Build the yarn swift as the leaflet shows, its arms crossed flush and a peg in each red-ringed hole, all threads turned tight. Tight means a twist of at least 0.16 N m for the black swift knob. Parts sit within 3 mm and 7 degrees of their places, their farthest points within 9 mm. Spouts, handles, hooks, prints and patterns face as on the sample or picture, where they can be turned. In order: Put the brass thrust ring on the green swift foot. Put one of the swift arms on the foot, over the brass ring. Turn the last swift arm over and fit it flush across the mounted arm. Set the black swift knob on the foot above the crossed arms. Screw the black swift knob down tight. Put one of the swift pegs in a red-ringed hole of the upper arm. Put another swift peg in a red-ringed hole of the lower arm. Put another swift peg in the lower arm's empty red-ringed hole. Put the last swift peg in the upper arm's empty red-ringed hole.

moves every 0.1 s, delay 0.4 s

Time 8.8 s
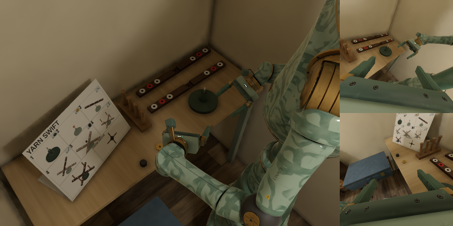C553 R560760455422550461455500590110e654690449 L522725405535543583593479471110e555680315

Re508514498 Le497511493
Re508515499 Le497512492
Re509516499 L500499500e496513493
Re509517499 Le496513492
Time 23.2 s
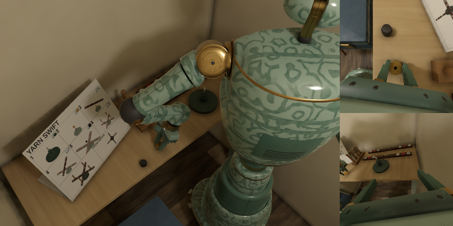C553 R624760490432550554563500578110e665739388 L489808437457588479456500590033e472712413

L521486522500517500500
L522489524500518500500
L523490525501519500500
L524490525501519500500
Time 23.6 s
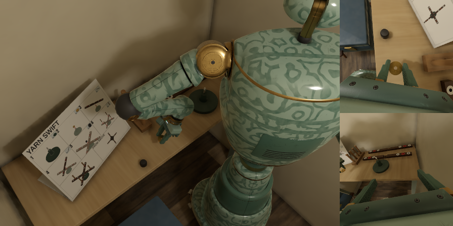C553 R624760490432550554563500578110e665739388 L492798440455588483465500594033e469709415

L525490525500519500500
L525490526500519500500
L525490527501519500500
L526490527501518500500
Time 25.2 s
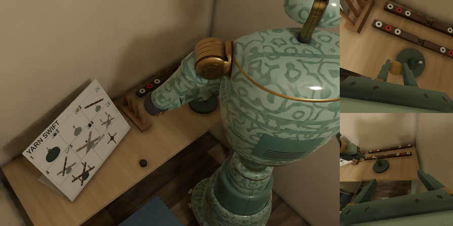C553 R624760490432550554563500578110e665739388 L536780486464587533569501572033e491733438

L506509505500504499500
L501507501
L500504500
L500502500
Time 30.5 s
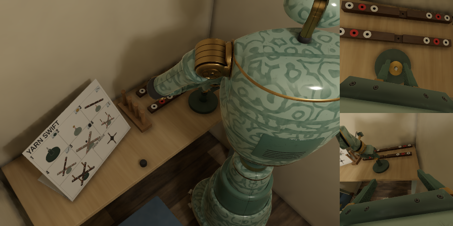C553 R624760490432550554563500578110e665739388 L543790506475588541585500552032e492730453

hold
hold
L500502500
L500506500
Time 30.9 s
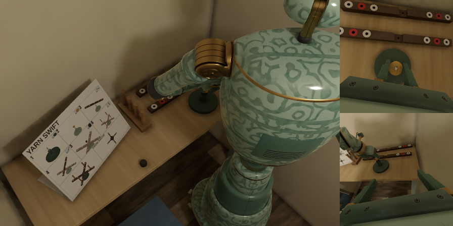C553 R624760490432550554563500578110e665739388 L543791506475588541585500552032e493730454

L500508500
L500508500
L500507500
L500507500
hold
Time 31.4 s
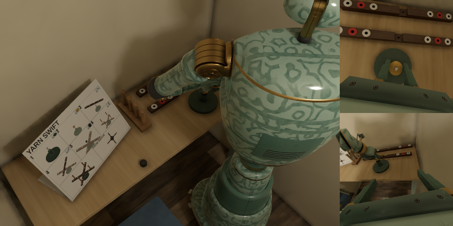C553 R624760490432550554563500578110e665739388 L543793506474587541585500552032e493730454

hold
hold
L500500500500500500529
hold
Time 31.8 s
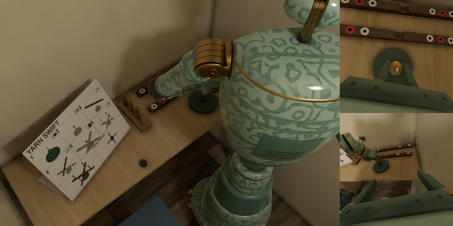C553 R624760490432550554563500578110e665739388 L543796506475587541585500552032e494730454

hold
hold
L501496498
L502490497
L502482495
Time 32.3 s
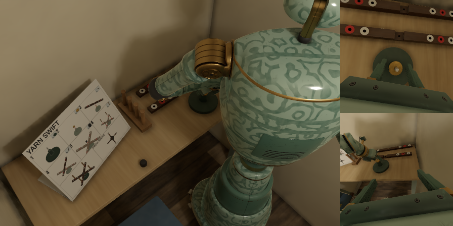C553 R624760490432550554563500578110e665739388 L543796506475588541585500552062e494731454

L502474494500501500500
L501473494501503500500
L497478497501506500500
L491486502501510500500
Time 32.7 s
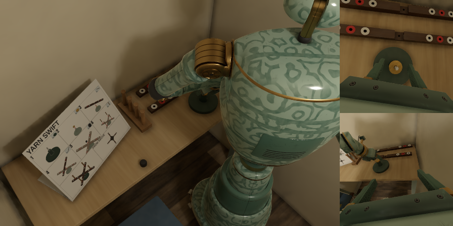C553 R624760490432550554563500578110e665739388 L543794505475588541585500552061e494731453

L485494507501514500500
L482502510501516500500
L481508511501517500500
L480510512502518500500
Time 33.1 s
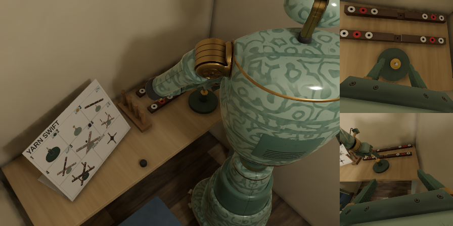C553 R624760490432550554563500578110e665739388 L543784503477587543588499548061e490728452

L481510511502518500500
L482510510502518499500
L484510510501519499500
L485508510501519499500
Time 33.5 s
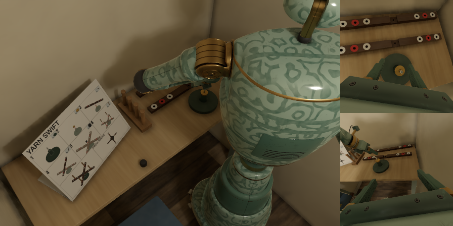C553 R624760490432550554563500578110e665739388 L536784507487587548596499527061e479718453

L486508508502518500500
L487508507502518500500
L488507507501518499500
L488506507501519499500
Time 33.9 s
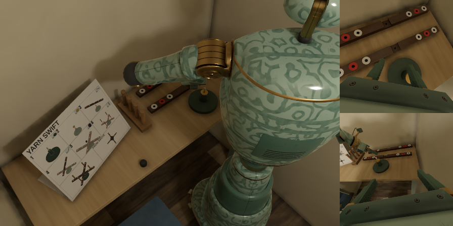C553 R624760490432550554563500578110e665739388 L528788512502586552600498500061e472708452

L490506506502519499500
L491506505502518500500
L491506505502518500500
L492506505502519500500
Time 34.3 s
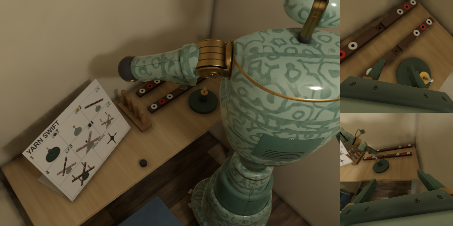C553 R624760490432550554563500578110e665739388 L522792515516584551596498473061e468702453

L493505504501519500500
L493504504501516500500
L493503504501513500500
L495502501501510500500
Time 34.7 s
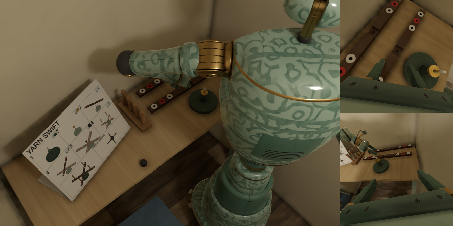C553 R624760490432550554563500578110e665739388 L518795518530583547585499447061e467698456

L497501500500506500500
L499501499500503500500
L500501499500502500500
hold
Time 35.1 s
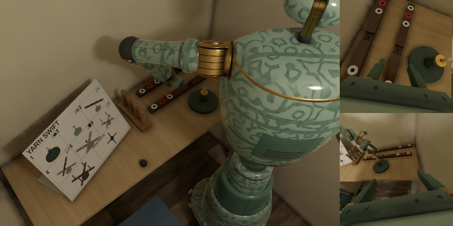C553 R624760490432550554563500578110e665739388 L515797520541582540570499429061e470691467

hold
hold
hold
L502506501
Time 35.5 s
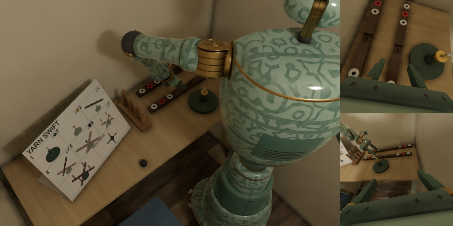C553 R624760490432550554563500578110e665739388 L514797520544582537565500424061e471689470

L506513504
L510521508
L512527510e517527507
L511525508
L508519506
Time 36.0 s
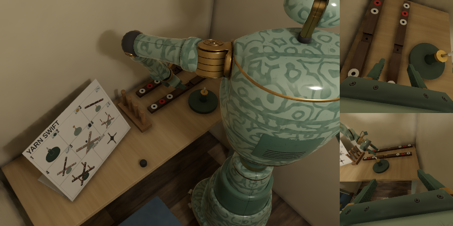C553 R624760490432550554563500578110e665739388 L515798520544582537565500424061e472690471

L505511504
L503506502
L501504501
hold
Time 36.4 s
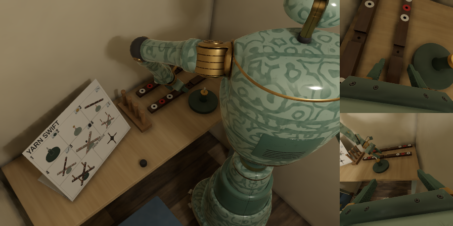C553 R624760490432550554563500578110e665739388 L519809524544582537565499424061e479700474

hold
hold
L500500500500500500460
L500500500500500500460
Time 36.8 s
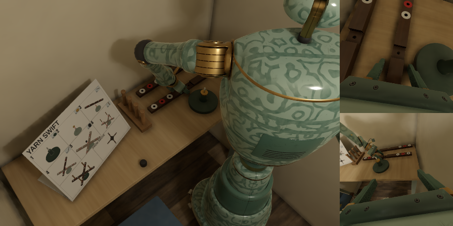C553 R624760490432550554563500578110e665739388 L521813525544582537565500424061e482703475

L500500500500500500460
L500499500500500500490
L500499500500500500490
L500499500500500500490
L500496500
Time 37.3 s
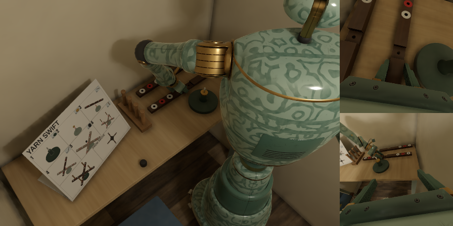C553 R624760490432550554563500578110e665739388 L521813525544582537565500424035e482704475

L500489500
L500479500
L501469499
L504463496500498500500
L508461492500495500500
L515463485500491499500
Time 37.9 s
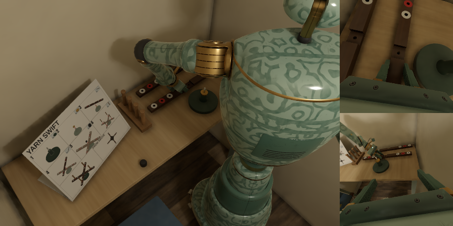C553 R624760490432550554563500578110e665739388 L521811525543582537565500424035e481702475

L522467478500487498500
L526471474501485499500
L528474472501484499500
L530477471501483499500
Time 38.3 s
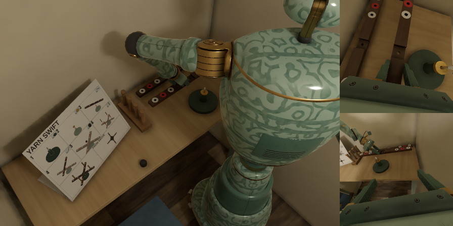C553 R624760490432550554563500578110e665739388 L522796523541583538568500427035e473691471

L531480470500483499500
L530485469500483499500
L528490470500484500500
L524497474500487500500
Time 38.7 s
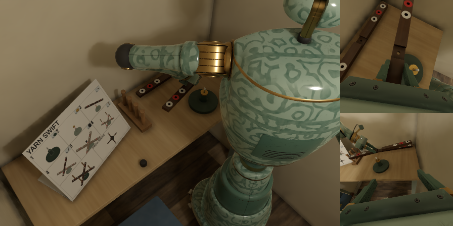C553 R624760490432550554563500578110e665739388 L532784513532582547583500444035e466694458

L518507481500491500500
L511513488500494500500
L506514494
L503512497
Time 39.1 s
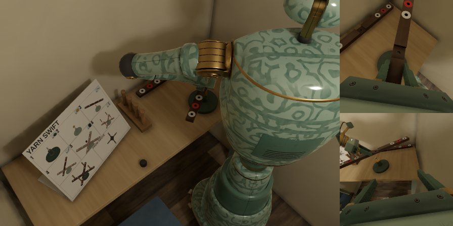C553 R624760490432550554563500578110e665739388 L545777500518582554595500468035e470704456

L501508499
L500504499
hold
hold
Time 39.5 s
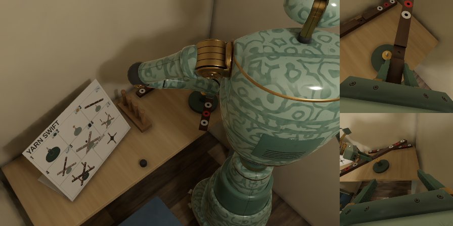C553 R624760490432550554563500578110e665739388 L551781494513582556597500478035e476713455

hold
L494499502
L489499503501500499500
L484498504
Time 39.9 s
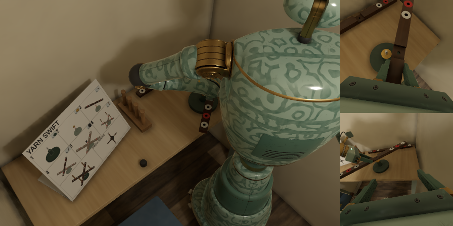C553 R624760490432550554563500578110e665739388 L551784494513582555597500477035e477714455

L481498504
L485500503501500500500
L491502502
L497502501
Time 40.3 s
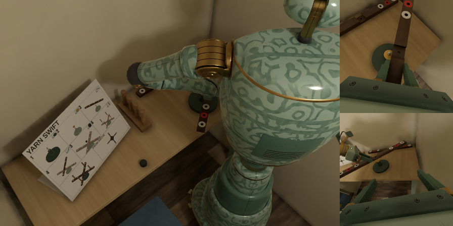C553 R624760490432550554563500578110e665739388 L548784495514582556597499477035e475712454

L499501500
L500501500
L500501500
hold
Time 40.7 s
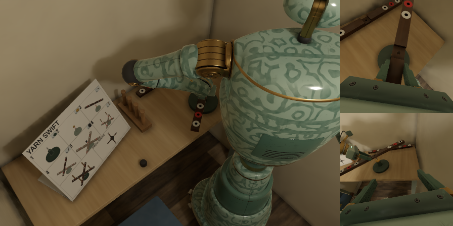C553 R624760490432550554563500578110e665739388 L542784496514582556597500477035e471708453

hold
hold
L501502500
L501506500
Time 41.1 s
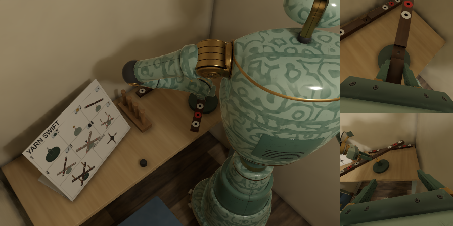C553 R624760490432550554563500578110e665739388 L542785496513582556597500477035e471708453

L501508500
L500508500
L500508500
L500507500
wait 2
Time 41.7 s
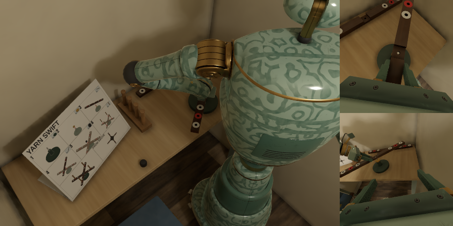C553 R624760490432550554563500578110e665739388 L542787496514582556597500477035e472709453

L500499500
hold
L500500500
L500502500
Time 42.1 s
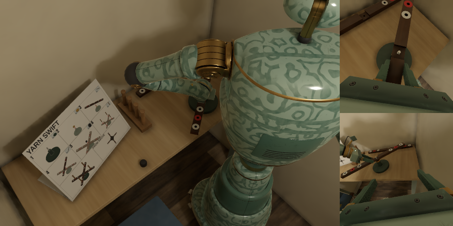C553 R624760490432550554563500578110e665739388 L542791496514582556597500477035e473711453

L500505500
L500506500
L500506500
hold
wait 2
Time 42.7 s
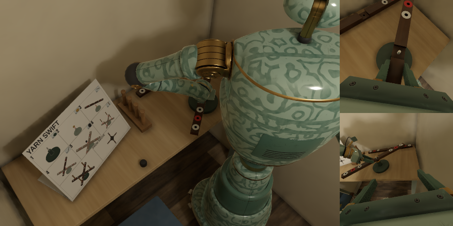C553 R624760490432550554563500578110e665739388 L542792496513581556597500477035e474711453

L500502500499500500540
L500502500499500500540
L501501500500500500540
L500500499500500500524
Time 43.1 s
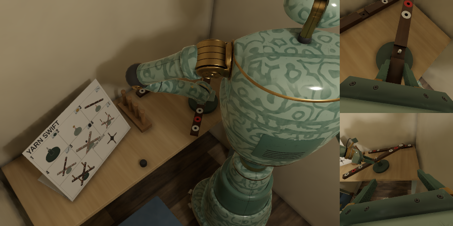C553 R624760490432550554563500578110e665739388 L542793496513581557597500477035e474712453

L500500499
hold
L500496499
L499490498e496493502
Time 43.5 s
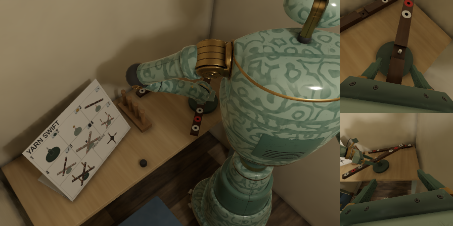C553 R624760490432550554563500578110e665739388 L542794496513581557597500477088e474712453

L498482496
L497474495500499500500
L495472499500497500500
L491476506501494500500
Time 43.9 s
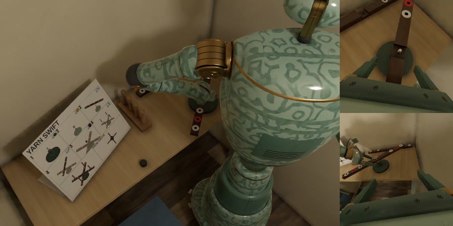C553 R624760490432550554563500578110e665739388 L542793496513581556597500477100e474712453

L487486516502491500500
L483496527502488500500
L479503536502485501500
L477508540503483501500
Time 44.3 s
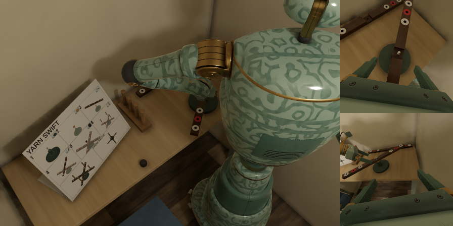C553 R624760490432550554563500578110e665739388 L541783495512581557598500479100e471707452

L476511541503482501500
L476511541503482501500
L476511541503482501500
L476512540503482501500
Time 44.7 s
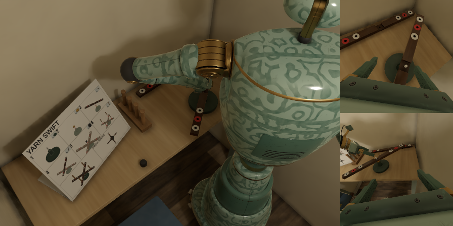C553 R624760490432550554563500578110e665739388 L534781505502580560600500496100e470706454

L476512539503482501500
L476512539503482501500
L476513538503483501500e522510520
L477513537503483501500
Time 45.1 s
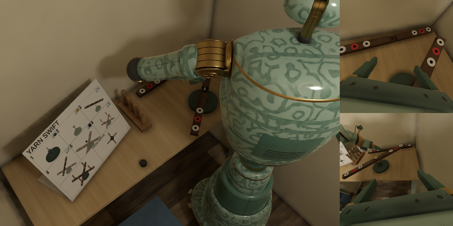C553 R624760490432550554563500578110e665739388 L523786523484577562597501523100e476710459

L479511534502484501500
L484510526502487501500
L488507518502491501500
L493504511501495501500
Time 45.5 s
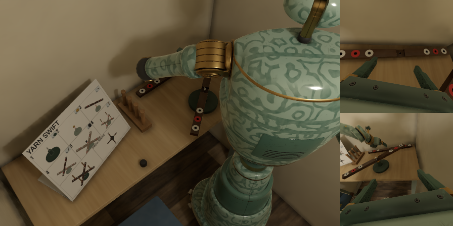C553 R624760490432550554563500578110e665739388 L513791540467574559588501548100e484715466

L496502507501497500500
L498501504
L499500502
hold
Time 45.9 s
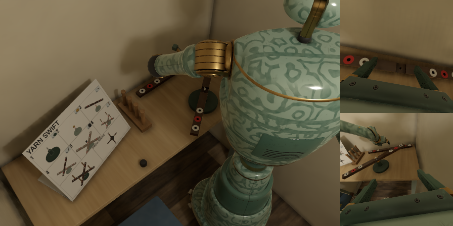C553 R624760490432550554563500578110e665739388 L505796552455572553576500565100e494719473

hold
hold
L500500500
hold
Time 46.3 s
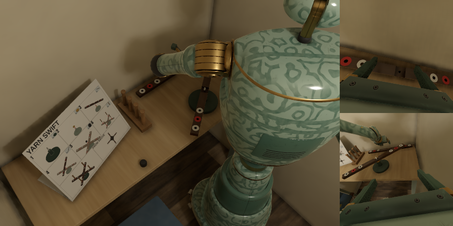C553 R624760490432550554563500578110e665739388 L504797554454572552574499567100e496719474

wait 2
L498504502500499500500
L496510504
L494518507
L493523508
L493522508
L494518506
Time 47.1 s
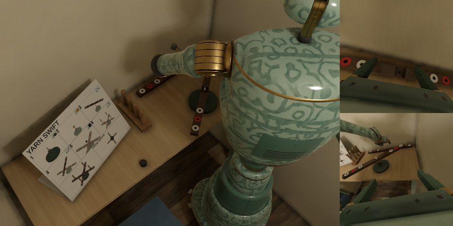C553 R624760490432550554563500578110e665739388 L503797554453571552574500567100e496720474

L497512502
L501506498500499500500
L507503492
L512501486500498500500
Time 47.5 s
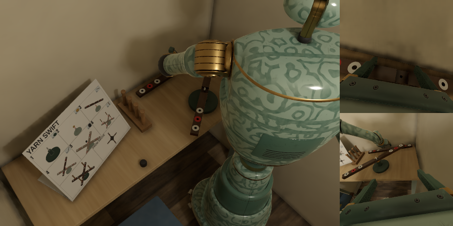C553 R624760490432550554563500578110e665739388 L500806558453571552574500567100e504722477

L514502483
L514502483499498499500
L513503485
L511503487499499500500
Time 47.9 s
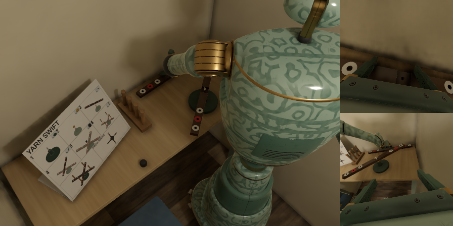C553 R624760490432550554563500578110e665739388 L500810557452571552573500568100e507723478

L508503491
hold
L502502498499500499500
hold
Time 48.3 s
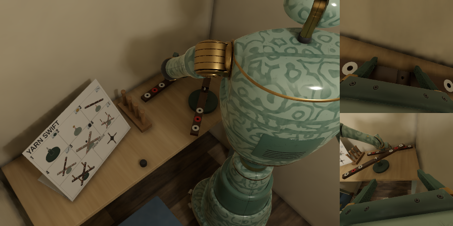C553 R624760490432550554563500578110e665739388 L506809551451571551572500570100e505725474

L501501498499500500462
L501495499
L500488499
L498480500500501499500
L498478500500503500500
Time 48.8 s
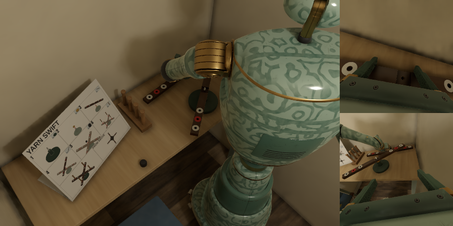C553 R624760490432550554563500578110e665739388 L507809550451571550571500570100e505726474

L499481501501507501500
L500484501502511501500
L500488500502515500500
L500492499502517500500
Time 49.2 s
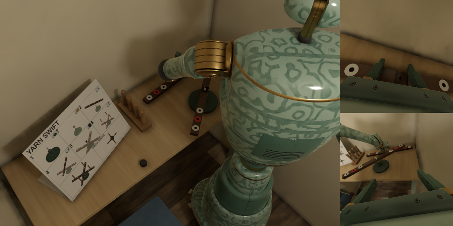C553 R624760490432550554563500578110e665739388 L507805549451571550571500570062e501724473

L501495499502519501500
L502498498502519501500
L502498498502519501500
L501498498502519500500
